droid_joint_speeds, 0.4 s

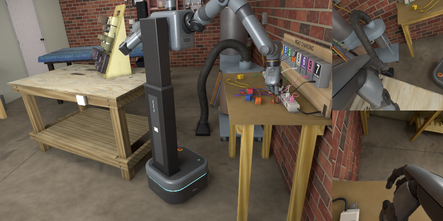R joints 38 126 -125 84 -18 31 -91, 114 -748 1009, 56 -4 -83, -82 -16 -55, 15, tips 17 25 107, 26 68 109, 6 44 75, -13 40 66. L joints -44 31 64 132 87 -102 -34, 183 521 1111, -21 -4 -98, -92 34 18, 71, tips 17 13 122, 29 -104 124, 6 -44 75, -13 -40 67. Torso joints 806. Base. Camera -1044 -1316 1438, 55 74 -39, 78 -62 -8

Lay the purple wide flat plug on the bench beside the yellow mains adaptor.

[-0.06, -0.04, 0.08, 0.09, 0.13, 0.02, 0.47, 0.85, 0.000, 0.000, 0.000, 0.000, 0.000, 0.000, 0.000, 0.000, 0.000, 0.000, 0.000, 0.000, 0.01, 0.01, -0.01, 0.00, -0.01, 0.00, 0.01, 0.27, 0.000, 0.000, 0.000, 0.000, 0.000, 0.000, 0.000, 0.000, 0.000, 0.000, 0.000, 0.000, 0.000, 0.000, 0.000, 0.000]
